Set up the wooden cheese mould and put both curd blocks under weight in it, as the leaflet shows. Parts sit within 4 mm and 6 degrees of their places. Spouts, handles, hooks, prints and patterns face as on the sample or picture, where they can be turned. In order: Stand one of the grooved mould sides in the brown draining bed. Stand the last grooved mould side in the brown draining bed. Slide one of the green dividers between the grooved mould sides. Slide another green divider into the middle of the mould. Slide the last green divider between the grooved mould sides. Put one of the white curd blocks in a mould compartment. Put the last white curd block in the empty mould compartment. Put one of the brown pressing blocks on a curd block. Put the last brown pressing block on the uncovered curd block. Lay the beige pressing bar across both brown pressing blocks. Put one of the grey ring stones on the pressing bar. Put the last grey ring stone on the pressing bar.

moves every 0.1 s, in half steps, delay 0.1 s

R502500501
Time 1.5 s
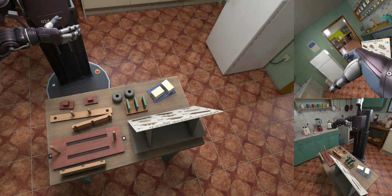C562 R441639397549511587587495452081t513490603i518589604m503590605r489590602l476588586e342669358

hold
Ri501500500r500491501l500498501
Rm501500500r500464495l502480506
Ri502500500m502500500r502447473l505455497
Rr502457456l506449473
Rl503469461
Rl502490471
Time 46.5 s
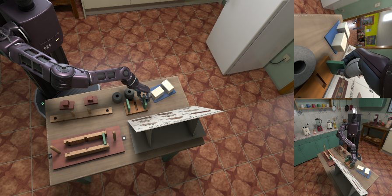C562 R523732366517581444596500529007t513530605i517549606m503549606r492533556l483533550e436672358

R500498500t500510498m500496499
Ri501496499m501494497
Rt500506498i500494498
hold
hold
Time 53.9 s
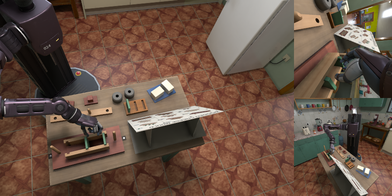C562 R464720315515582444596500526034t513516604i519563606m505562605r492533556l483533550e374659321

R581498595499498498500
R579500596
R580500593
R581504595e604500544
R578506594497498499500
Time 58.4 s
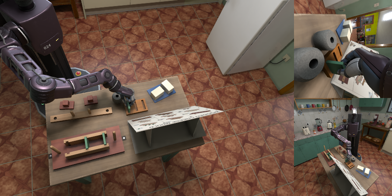C562 R502732360516581443596500528006t512529605i518548606m503548606r492534556l482533550e422669341

R497464499500498500500
R490434487500494500500
R479416472500490500500
R469404457500486500500
R465412452500484500500
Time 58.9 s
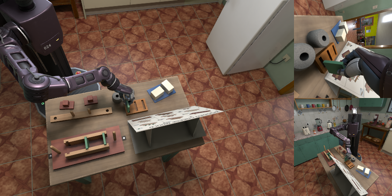C562 R500721357518581444595500531006t512529605i518548606m503548606r492534556l482533550e418661338

R471430461500488500500
R478452472500492500500
R490474487
hold
hold
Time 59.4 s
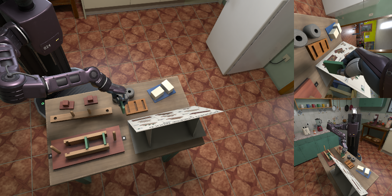C562 R494706348523581446592500539006t512529605i518548606m503548606r492534556l482533550e406651332

hold
B499497495
B496488482
B492475463
B489464448
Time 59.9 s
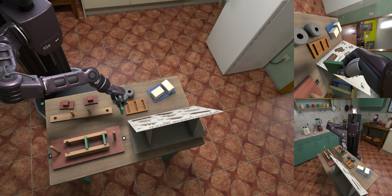C562 R493706347522581446592500538006t512529605i518548606m503548606r492534556l482533550e402651331

B487459440
B487460441
B489467450
B492477465
B497490485
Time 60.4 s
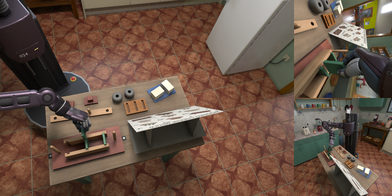C562 R452706313511581442598500518006t512529605i518548606m503548606r492534556l482533550e363651317

hold
hold
hold
hold
hold
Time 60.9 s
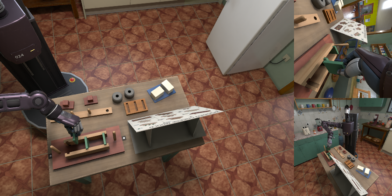C562 R447706310509581442599500516006t512529605i518548606m503548606r492534556l482533550e358651316

hold
hold
R492504496500498497500
R480508488499496493500
R465514479499492486500
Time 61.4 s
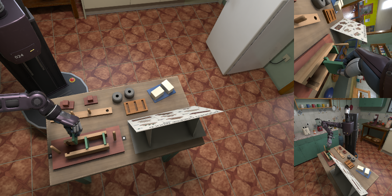C562 R447706310510581442599499516006t512529605i518548606m503548606r492534556l482533550e357651316

R459518474498490481500
R456520474498488478500
R457520475498488478500
R464518478499490483500
R473514483498494488500
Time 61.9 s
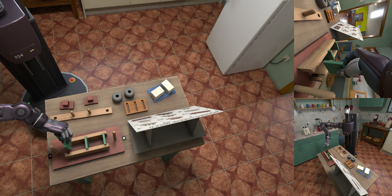C562 R438711304526577443596485524006t512529605i518548606m503548606r492534556l482533550e341661312

R485506491501496494500
R494500499
R498498501500500500500
hold
hold
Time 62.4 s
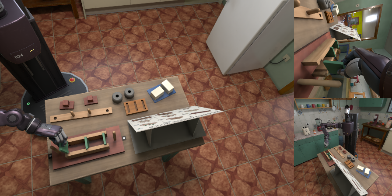C562 R434712301532576444594480527006t512529605i518548606m503548606r492534556l482533550e335664311

R501508502
R503514503497502500500
R503514503
R501508504500500500500
R501506502507500502500
R500502500510500502500
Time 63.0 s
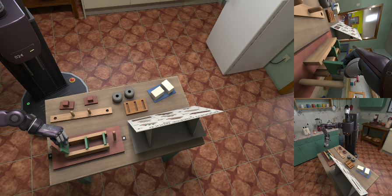C562 R434715301532575443594480527006t512529605i518548606m503548606r492534556l482533550e335667311

R499500498507500502500
R497500500503500503500
R503502500499500511500
R513504503495500522500
R518506506491500528500
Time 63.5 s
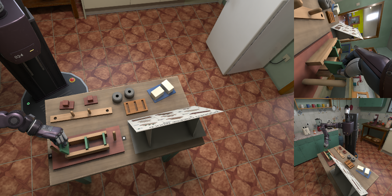C562 R434715301530579446595481526006t512529605i518547606m503548606r492534556l482533550e336664311

R518510506493500526500
R512518506495500519500
R505526503
R503534503498500504500
R501538502
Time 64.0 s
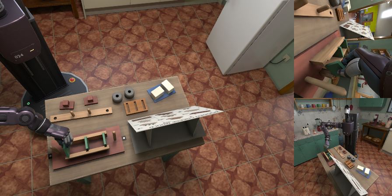C562 R437719302515580442596501526006t512529605i518547606m503547606r492534556l482533550e347658313

R502538499
R502532499
R500530500t500504499m500500499
R500530497t500506498i500496499
Ri500497499
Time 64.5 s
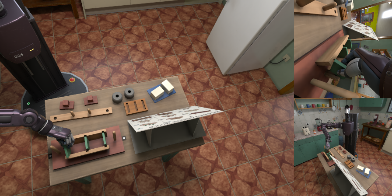C562 R437724302516579441596501526006t511528606i518547606m503547605r492534553l482533550e348663312

R502518493t502509497i500499499
Rt502513496r500499501
Rt503515495
hold
R501500502
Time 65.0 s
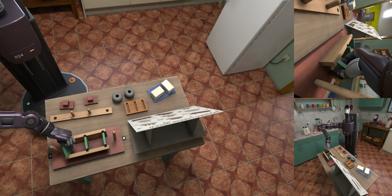C562 R437728302515580441597502526007t511528605i518548605m503547605r492535555l482533550e348664312

R501494502
R501488502
R501482502t500504500m500499501
R501474502t500506499m500498500
R500462503t499507499m501497500e498468504
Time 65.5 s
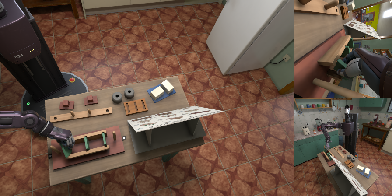C562 R437726301515580442597501526007t513529605i518549606m503547605r492534555l482533550e348663312

R500450503t499511498i500496499m501497500
R501448504t499513497
R503456503t499513496m500497498
R501476502
hold
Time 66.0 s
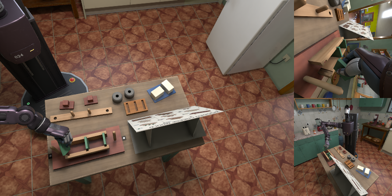C562 R437716302515580442596501526006t513530606i518550606m504547606r492534555l482533550e347655313

R498498501
hold
R500498503
hold
hold
R501498504
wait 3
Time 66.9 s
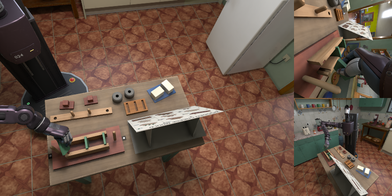C562 R437715302515580442596501526006t513530606i518550606m504547606r492534555l482533550e347654313

R502488506504502502500
R504480512508504504500
R510476525515510506500
R513484538522514508500
R517492550528516509500
R518504555532518511500
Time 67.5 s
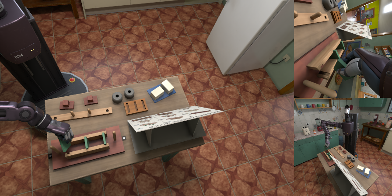C562 R438712306509585449598502521006t513530606i518550606m504547606r492534555l482533550e350650315

R518512555534518511500
R519516552536520510500
R516518546535520508500
R515520544536520507500
R514522543535518505500
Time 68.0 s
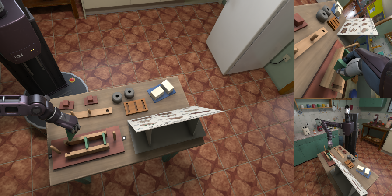C562 R442715319496597475600506506006t513530606i518550606m504547606r492534555l482533550e358649317

R514526543535518505500
R515528541535520502500
R513532538535520502500e517530499
R510540535535520502500e514532499
R508546532534518501500
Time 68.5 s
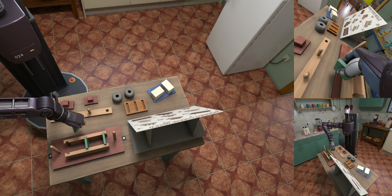C562 R445722329490599506599510493006t513530606i518550606m504547606r492534555l482533550e363656317

R507550525530516499500
R505546516524514498500
R503540510517510499500
R502528506512506498500
R500516503507504499500
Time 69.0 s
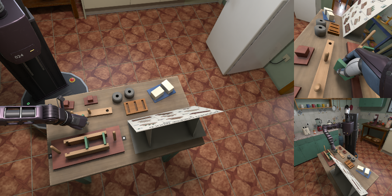C562 R447733335492595530598513483006t513530606i518550606m504547606r492534555l482533550e365666316

hold
R500500503
hold
hold
R500504503
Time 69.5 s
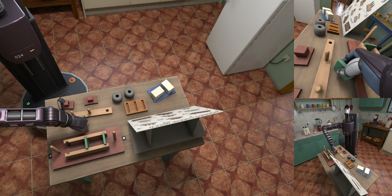C562 R447735335493594533597513481006t513530606i518550606m504547606r492534555l482533550e364668316

R498508501499500498500
R498510501
R500508503
R500506503
R501504502
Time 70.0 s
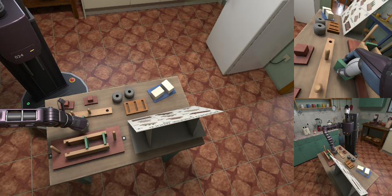C562 R447737335494594533597513481006t513530606i518550606m504547606r492534555l482533550e364669316

R501502502
hold
hold
Rt499501499i500497499m499500500
Rt500501500i500499500m500499500
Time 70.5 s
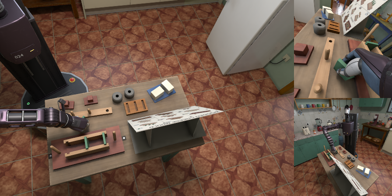C562 R447737335494594533597513481006t513530606i518550606m504547606r492534555l482533550e365669316

Rt500498500i500503500m500502500
Rt500497500i499505500m500504500
Rt500490499i500511500m500511500
Rt500487499i501512500m501514500
Rt500490499i502508500r500500501
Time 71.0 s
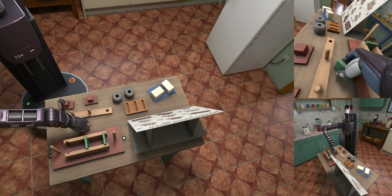C562 R447737335494594533597513481016t513525606i518555606m503552606r492534555l482533550e365669316

Rt499496499i501503499
Ri501500499
Rm501500500
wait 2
R500486503
R500472503497500500500
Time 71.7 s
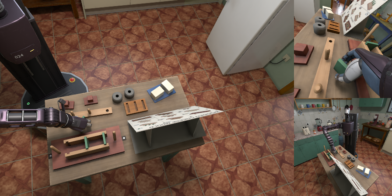C562 R447737335494594533597513481034t512516604i520563605m505563606r492534556l482533550e365669316

R501470504486504501500
R499476506473506501500
R501482507464508503500
R501484507463510504500
R501486507461510506500e537452527
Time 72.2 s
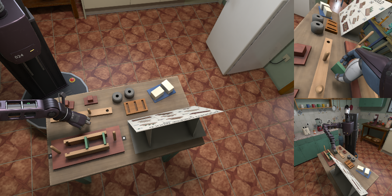C562 R447732335494599516596510475034t512516604i520563605m505562606r492534556l482533550e367660317

R501488507459512507500
R501488507461512509500
R502490506461510509500e539486525
R502488506461510509500e539500523
R502490506462510510500e539508523
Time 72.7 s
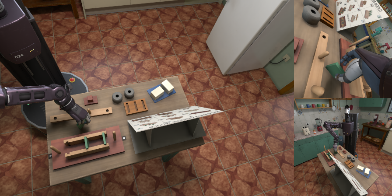C562 R447729335488598487593506465034t512516604i520563605m505562606r492534556l482533550e376652324

R502490506462510510500e545502530
R501490504463510512500
R501488504463510512500
R500488503466510512500e543500537
R501490504473508509500e533506528
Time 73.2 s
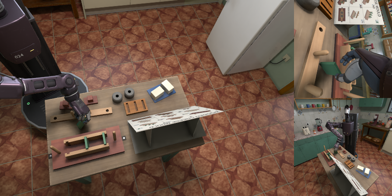C562 R447726335477587457589501455034t512516604i520563605m505562606r492534556l482533550e386651331

R500494503482506507500
hold
R498498501
R500498500498500501500
hold
hold
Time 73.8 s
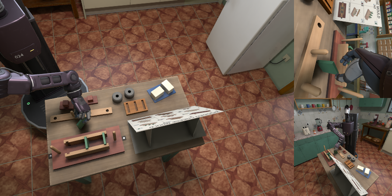C562 R446725335472581449588500452034t512516604i520563605m505562606r492534556l482533550e391652336

R500516503500498500500t500510500i500490500m500494499
R498532501e502528493
R498540501t500504500i500495500m500494500e504538492
R498536501t500503500i500497500m500495500e502532493
Rt501500500i500501500m500498500e503520497
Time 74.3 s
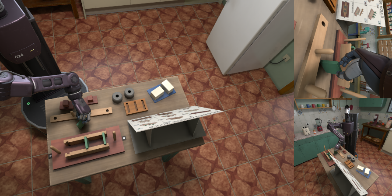C562 R446730334472581448588500453019t513524604i520554605m505557605r492534556l482533550e392656335

R500508503t501504499i500497499m500499499r500500499l500500499
Rt500502500i500499500m500498500r499500500
Rt500504499i500498500m500498500r500500499
Rt500508498i499496499m500495499r500500498l500500498
Rt499505500i498497500m499497500
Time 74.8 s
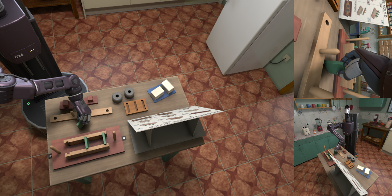C562 R446733335472581448588500453014t513527604i520553605m505553605r492533555l482533550e392659335

Ri498497500m499497500
Rt499502501m499497500
Rt500502501i498497500m499497500
Rt499502501i499497500m499497500
Rt500505500m499497500
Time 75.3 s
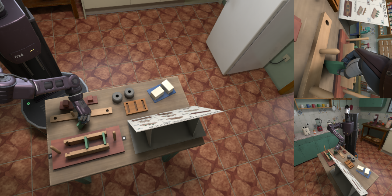C562 R446733335472581448588500453007t512530605i517550605m504550605r492533553l482533548e392659335

Rt500507499i501497500m499497500
Rt500507498m499496500
hold
hold
hold
